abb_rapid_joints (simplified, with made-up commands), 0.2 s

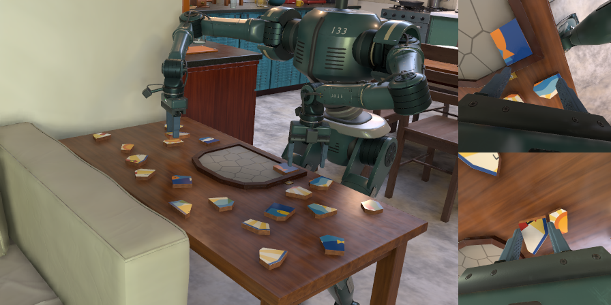R joints 95 67 -115 107 -94 70 61, 415 -339 66, 0 0 -100, -34 -94 0, 46. L joints 82 34 -108 133 69 -78 -33, 271 96 56, 0 -1 -100, -71 71 -1, 84. Torso joints 321. Base. Camera 1445 884 605, -68 -64 -35, -70 72 5
T_ROB_R: MoveAbsJ [94.8,67.1,-115.0,107.2,-94.4,69.6,60.6], v10, fine, tool0;
T_ROB_R: g_MoveTo 46.4;
T_ROB_L: MoveAbsJ [81.7,34.4,-108.1,133.0,68.9,-77.7,-33.0], v10, fine, tool0;
T_ROB_L: g_MoveTo 84.5;
Set_torso [320.7];
Set_base [0.0,0.0,0.0];

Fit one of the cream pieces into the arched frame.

T_ROB_R: MoveAbsJ [96.2,62.0,-116.6,110.1,-94.6,69.0,46.8], v300, fine, tool0;
T_ROB_R: g_MoveTo 40.7;
T_ROB_L: MoveAbsJ [81.3,38.2,-108.0,134.8,68.5,-77.8,-22.7], v100, fine, tool0;
Set_torso [319.7];
Set_base [-0.3,0.0,0.0];
